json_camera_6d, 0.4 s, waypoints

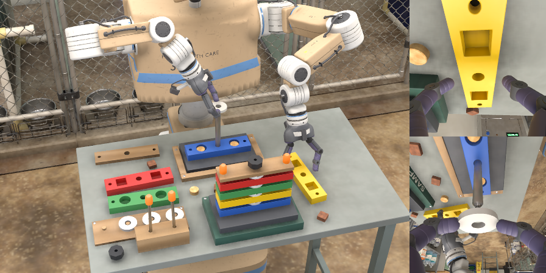R 40 -85 1847, 50 64 58, -5 -65 76, 43, tips 0 -30 131, 0 30 131. L 291 100 1861, 15 94 29, 93 -23 27, 63, tips 0 40 146, 0 -39 146. Base. Camera 2168, -1 -77 -64
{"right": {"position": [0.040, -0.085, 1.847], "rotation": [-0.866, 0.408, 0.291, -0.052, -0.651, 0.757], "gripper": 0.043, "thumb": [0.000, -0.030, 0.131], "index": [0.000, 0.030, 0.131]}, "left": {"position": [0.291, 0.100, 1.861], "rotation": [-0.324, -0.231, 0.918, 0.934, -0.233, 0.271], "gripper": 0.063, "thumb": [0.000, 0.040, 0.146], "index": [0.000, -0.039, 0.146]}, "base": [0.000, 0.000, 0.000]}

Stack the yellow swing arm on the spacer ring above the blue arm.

{"right": {"position": [0.039, -0.078, 1.851], "rotation": [-0.862, 0.399, 0.311, -0.053, -0.683, 0.729], "gripper": 0.028, "thumb": [0.000, -0.010, 0.120], "index": [0.000, 0.000, 0.116]}, "left": {"position": [0.291, 0.115, 1.873], "rotation": [-0.324, -0.231, 0.918, 0.934, -0.232, 0.271], "gripper": 0.063, "thumb": [0.000, 0.041, 0.146], "index": [0.000, -0.040, 0.146]}, "base": [0.000, 0.000, 0.000]}
